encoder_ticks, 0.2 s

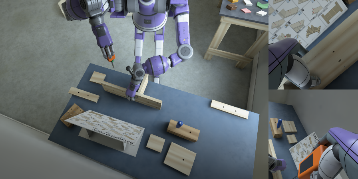R joints 144 41 -72 90 94 -92 28, 516 -135 522, 0 0 -100, 91 42 0, 34, tips 1 21 122, 19 68 125, 6 73 126, -13 73 121. L joints 95 15 -85 85 43 -66 53, 560 -64 88, -5 3 -100, -92 40 6, 18, tips 14 -29 125, 20 -64 126, 4 -62 125, -13 -59 122. Torso joints 421. Base. Camera 1005 95 1194, -40 -12 -91, -12 99 -8
3684,2519,1231,3073,3121,996,2366,34,1,21,122,19,68,125,6,73,126,-13,73,121,3133,2218,1079,3017,2534,1301,2648,18,14,-29,125,20,-64,126,4,-62,125,-13,-59,122,421,0,0,2048

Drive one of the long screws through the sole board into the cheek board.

3686,2518,1231,3072,3121,995,2365,19,19,72,98,20,37,111,5,53,118,-9,68,120,3132,2218,1079,3020,2532,1299,2650,32,15,-21,124,20,-72,125,4,-71,125,-13,-69,122,421,0,0,2048
